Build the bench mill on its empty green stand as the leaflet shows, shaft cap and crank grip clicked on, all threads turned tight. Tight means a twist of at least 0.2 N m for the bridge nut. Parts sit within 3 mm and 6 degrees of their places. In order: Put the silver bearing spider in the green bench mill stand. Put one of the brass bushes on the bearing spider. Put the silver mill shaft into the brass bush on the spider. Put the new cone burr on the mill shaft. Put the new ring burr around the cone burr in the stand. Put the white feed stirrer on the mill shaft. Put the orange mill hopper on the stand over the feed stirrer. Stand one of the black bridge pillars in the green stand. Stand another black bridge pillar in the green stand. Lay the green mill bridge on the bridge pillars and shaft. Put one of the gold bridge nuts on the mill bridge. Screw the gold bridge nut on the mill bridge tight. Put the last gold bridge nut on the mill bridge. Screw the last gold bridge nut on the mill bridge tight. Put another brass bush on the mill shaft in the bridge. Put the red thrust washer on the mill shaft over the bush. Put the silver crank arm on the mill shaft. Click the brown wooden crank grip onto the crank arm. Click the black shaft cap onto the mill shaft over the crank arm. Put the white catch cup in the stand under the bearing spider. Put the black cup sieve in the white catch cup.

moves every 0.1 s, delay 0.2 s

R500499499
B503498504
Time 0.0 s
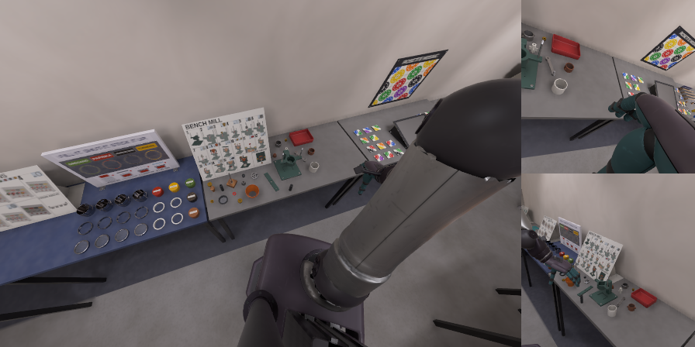C559 R605656337500600500526500597096t515488623i521606624m504606625r487607622l472604602e559533281

B510493514
B521486528
B531480542
B540475554
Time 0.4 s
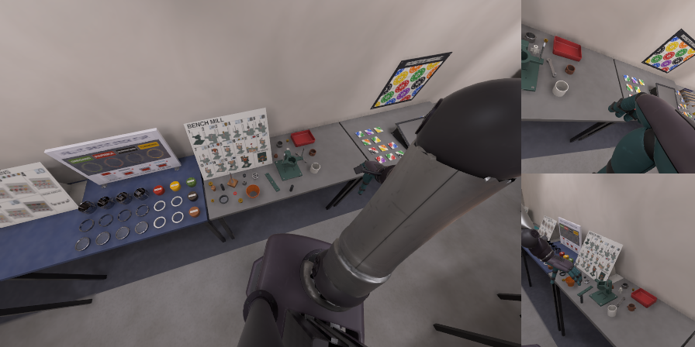C559 R605656337500600500526500597096t515488623i521606624m504606625r487607622l472604602e559533281

B547471564
B553468571
B556467574
B557466575
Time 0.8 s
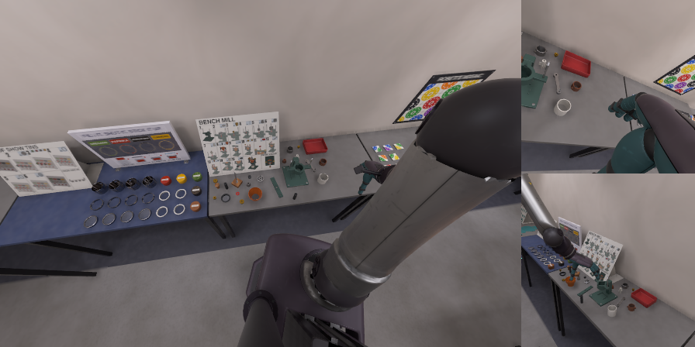C559 R605656337500600500526500597096t515488623i521606624m504606625r487607622l472604602e558533279

B556467574
R499500499 B552469570
B546472563
B538476553
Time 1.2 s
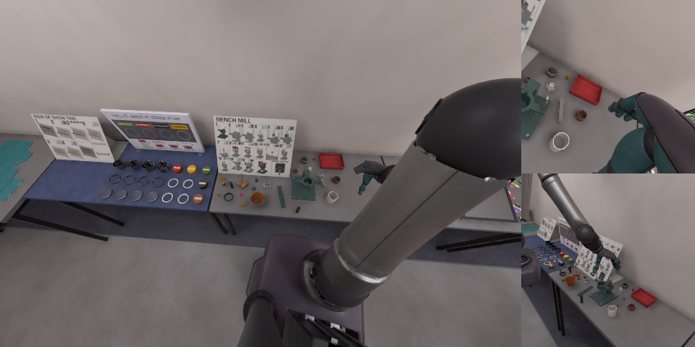C559 R604656337500600500526500597096t515488623i521606624m504606625r487607622l472604602e557533278

B529482540
B519488526
B509494513
hold
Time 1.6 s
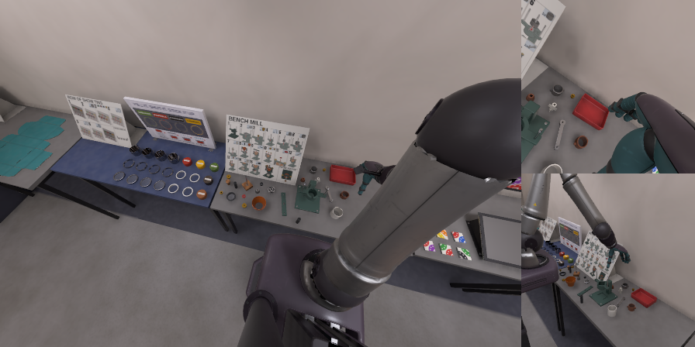C559 R604657336500600500526500597096t515488623i521606624m504606625r487607622l472604602e557533279

hold
hold
hold
hold
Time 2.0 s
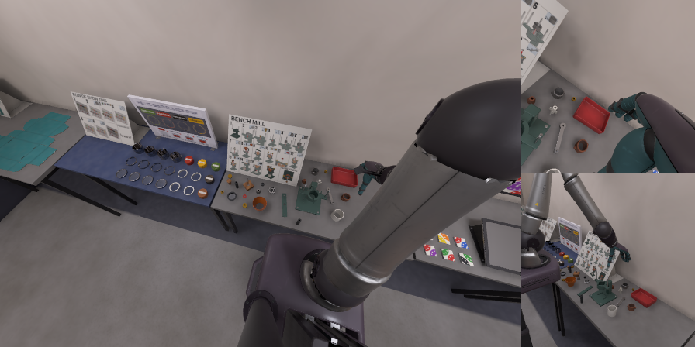C559 R605656337500600500526500597096t515488623i521606624m504606625r487607622l472604602e559533281

hold
hold
hold
R500503499e500504500
R500511499e500512500
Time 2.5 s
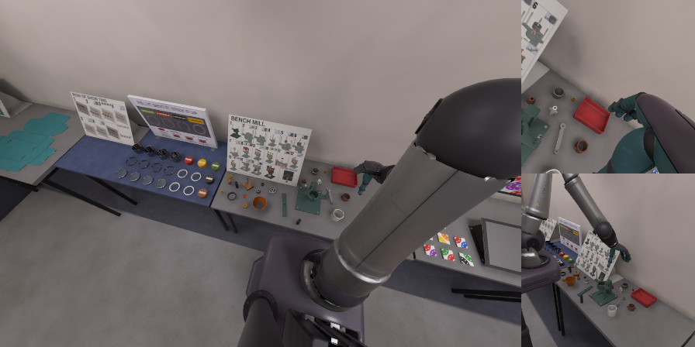C559 R605656337500600500526500597096t515488623i521606624m504606625r487607622l472604602e559533281

R500521499e500521501
R500528499e501527502
R500530499e501529502
R500527498e500528500
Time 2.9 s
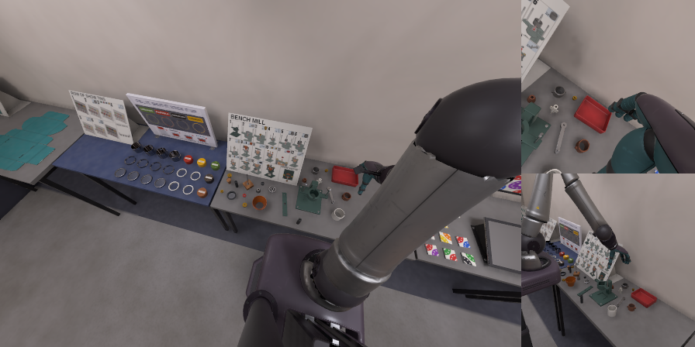C559 R605657337500600500526500597096t515488623i521606624m504606625r487607622l472604602e559533281

R500520498e499522497
hold
hold
hold
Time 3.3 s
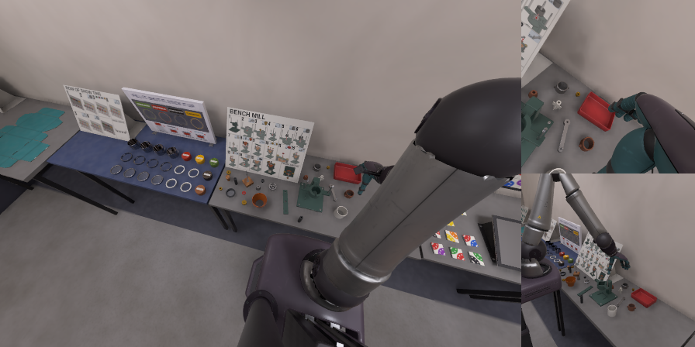C559 R605657337500600500526500597096t515488623i521606624m504606625r487607622l472604602e559532281

R500500499
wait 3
Ri498500500m500487500r500495501
Ri496500500m500461491r500472499l501485506
Ri495500500m501444468r501440477l505454502
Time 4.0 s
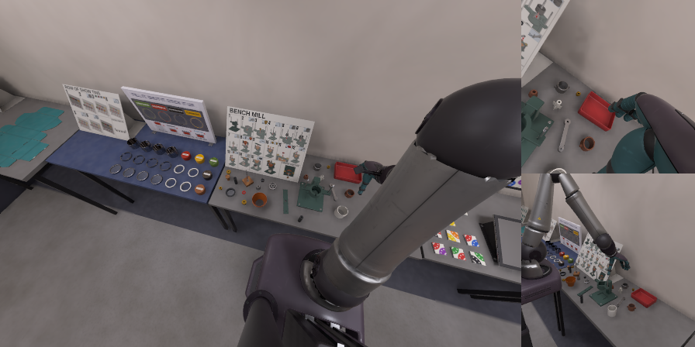C559 R605656337500600500526500597096t515488623i521606624m504606625r487607622l472604602e559533281

Rm502455454r502443452l507437477
Ri498500500m502479461r505469448l506455454
Rm501495480r502494470l504484459
Rr500499493l500500480
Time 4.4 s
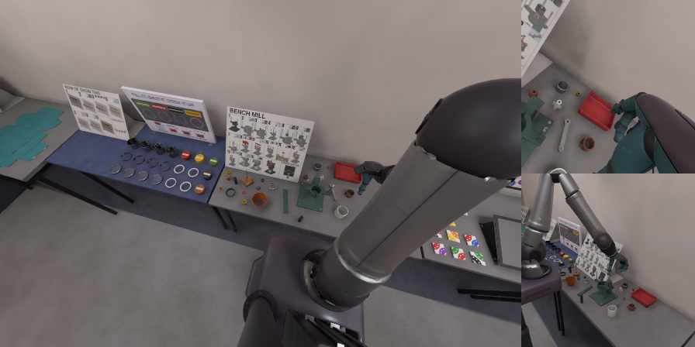C559 R604656337500600500526500597074t515488623i516604624m505549594r489547598l474555602e559533281

Rr500500498l500501494
R496500500t500509501i500491501r500500497l501500497
R486500501t500512501i500489501
R471501504t500513501i500487500r500500499
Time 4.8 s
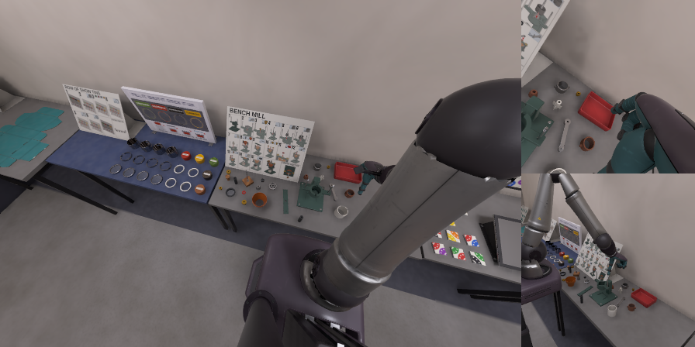C559 R605656337500600500526500597072t515488623i515605624m506544575r490540569l478539561e559533281

R454506507t500510497i500487490
R442512510t500511490i500486485
R435518511t500511485i500496493
R433522512t500505491i500498494
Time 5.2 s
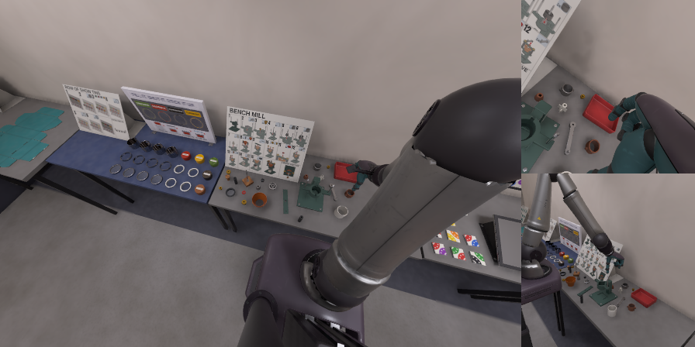C559 R597657338500600500526500597048t515503624i515588623m506544575r490540566l479539559e556532279

R433525512t500502496
R435528513t500502501i501494496m500500499r500500499l500500499e443518533
R437530514t500501498i499500500m500500499r499500500l500500501e436524533
R438532515t500503498i500498501r500500499l500500499
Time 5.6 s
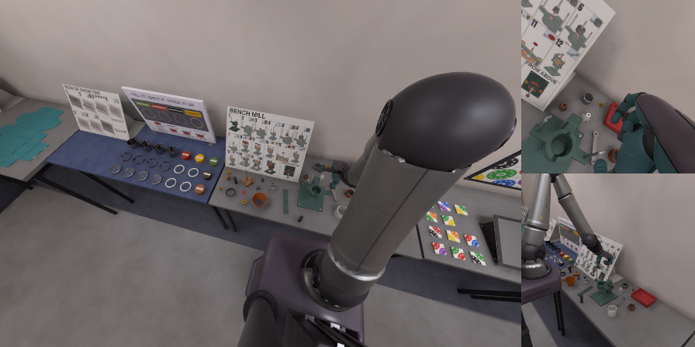C559 R573665343500600499526501597034t515513612i516580610m506544574r490540566l479539559e542535288

R439534516t500505498i500497500m500500497r500500497l500500498
R441536517l501500497
R443539517t500498499i500503499m500500501r500500501l500500501
R445542518t500496499m500500503
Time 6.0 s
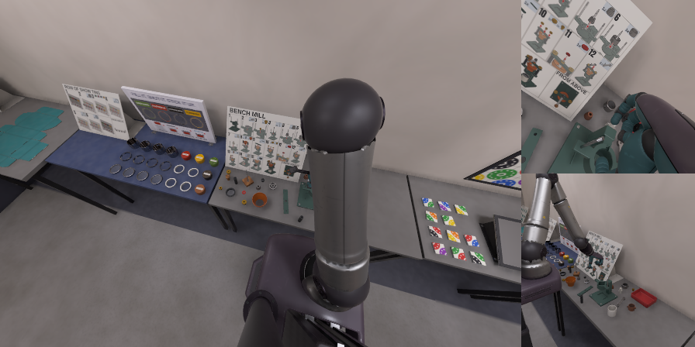C559 R555674348500600499526500597029t515516610i516577611m506544573r490540565l479539558e526542295

R448546519l500500502
R452549520
R457553520
R463556520
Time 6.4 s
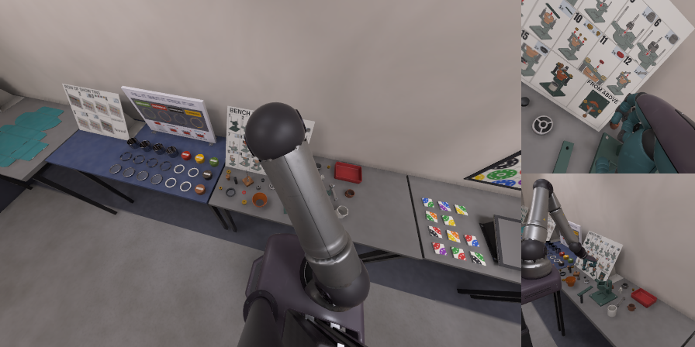C559 R537688354500600499526500597032t515515609i516580610m506544574r490540566l478539559e506556302

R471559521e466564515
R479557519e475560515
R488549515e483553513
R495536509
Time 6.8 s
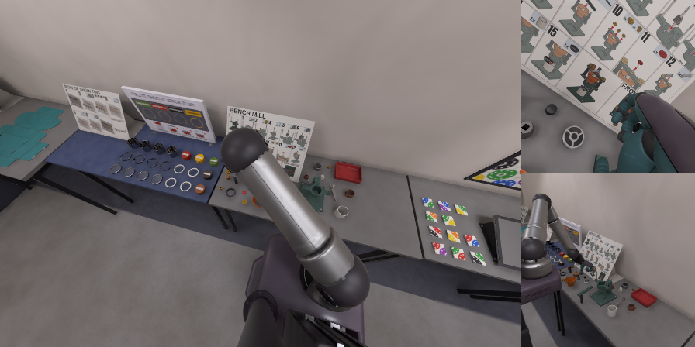C559 R524706361500600499526500597033t515514609i516580610m506544574r490540566l479539559e493575307

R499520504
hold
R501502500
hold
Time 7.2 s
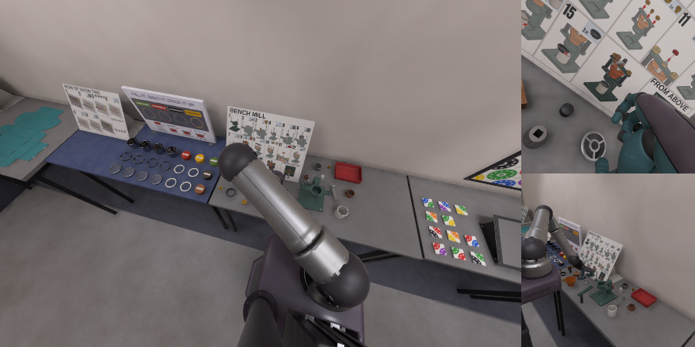C559 R521720365500600499526501597033t515514609i516580610m506544574r490540566l479539559e489589310

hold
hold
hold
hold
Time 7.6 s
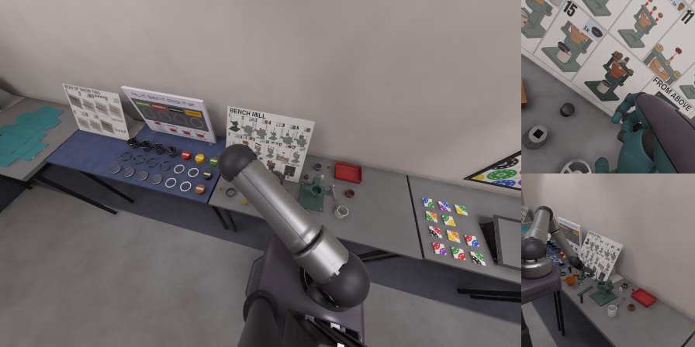C559 R521720366500600500526500597033t515514609i516580610m506544574r490540566l479539559e489590311

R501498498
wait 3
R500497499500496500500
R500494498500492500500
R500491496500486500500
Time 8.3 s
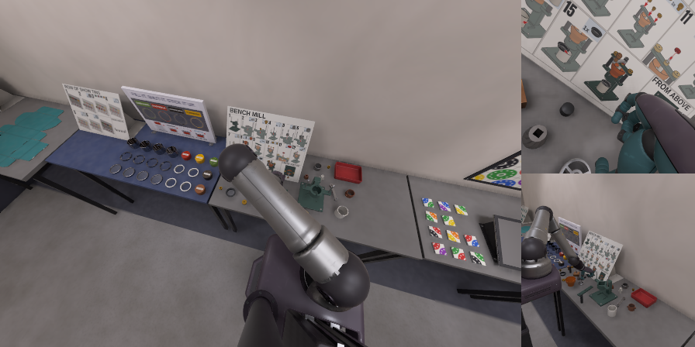C559 R521720366500600500526500597033t515514609i516580610m506544574r490540566l479539559e489590310

R498490493500482501500
R496492489500478501500
R494493486500477501500
R492496483500476500500
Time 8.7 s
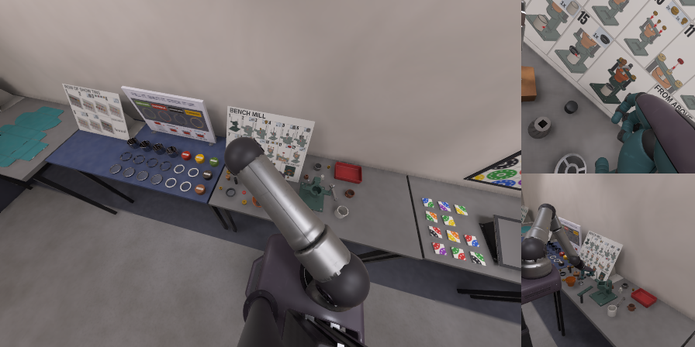C559 R520718364500600500510500599033t515514609i516580610m506544574r490540566l479539559e493586313

R490497481500476501500e508497505
R491500481500475501500e506501505
R492503482500475501500e507504507
R494506485500476500500e509507509
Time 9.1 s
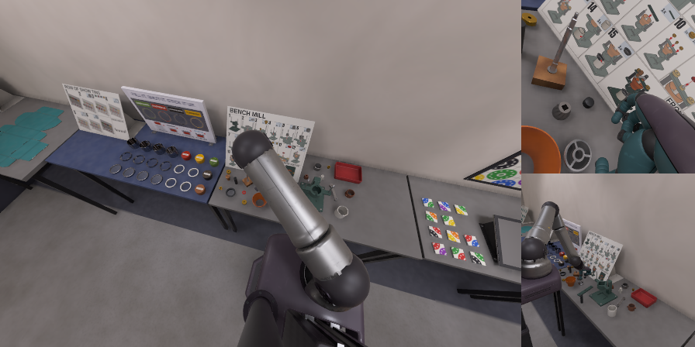C559 R517717359500600500483500599033t515514609i516580610m506544574r490540566l479539559e498583315

R495507488500478501500e509508510
R497507492500482501500e509509510
R499507495500486501500
R500504497500491500500
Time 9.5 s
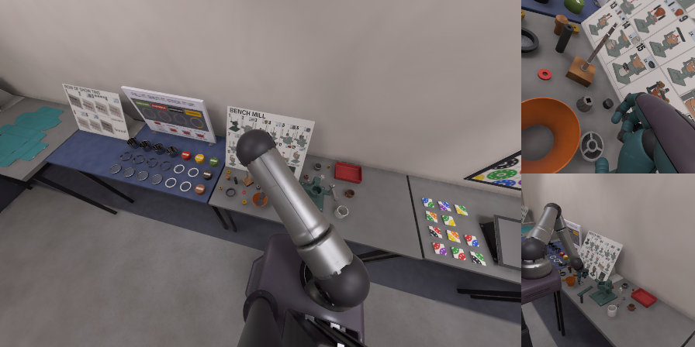C559 R515718355500600500458500591033t515514609i516580610m506544574r490540566l479539559e500585318

R501502499
hold
hold
hold
